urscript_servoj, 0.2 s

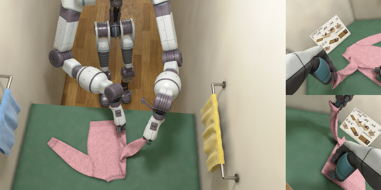R joints 23 23 -35 107 4 -77 42, 614 -96 824, 1 1 -100, 100 -4 1, 30, tips 21 33 153, 30 83 154, 6 84 154. L joints 47 11 -28 88 28 -81 3, 779 15 995, 0 -1 -100, -88 47 -1, 0, tips 20 -42 152, 26 -59 154, 7 -57 153. Torso joints 568. Base. Camera 1182 -267 2385, -42 20 -88, 24 97 11
servoj([0.3935, 0.4038, -0.6110, 1.8735, 0.0775, -1.3459, 0.7279]) # right
rq_move(190) # right
set_thumb([0.021, 0.033, 0.153]) # right
set_index([0.030, 0.083, 0.154]) # right
set_middle([0.006, 0.084, 0.154]) # right
servoj([0.8163, 0.1891, -0.4940, 1.5311, 0.4824, -1.4057, 0.0520]) # left
rq_move(255) # left
set_thumb([0.020, -0.042, 0.152]) # left
set_index([0.026, -0.059, 0.154]) # left
set_middle([0.007, -0.057, 0.153]) # left
set_torso([0.568])
set_base([0.000, 0.000, 0.0000])

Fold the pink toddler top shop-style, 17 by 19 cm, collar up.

servoj([0.3949, 0.4036, -0.6115, 1.8742, 0.0756, -1.3457, 0.7278]) # right
rq_move(188) # right
set_thumb([0.020, 0.032, 0.153]) # right
set_index([0.030, 0.083, 0.155]) # right
servoj([0.8067, 0.1664, -0.4662, 1.5335, 0.4527, -1.4212, 0.0291]) # left
rq_move(254) # left
set_thumb([0.024, -0.066, 0.144]) # left
set_index([0.029, -0.043, 0.146]) # left
set_middle([0.007, -0.052, 0.150]) # left
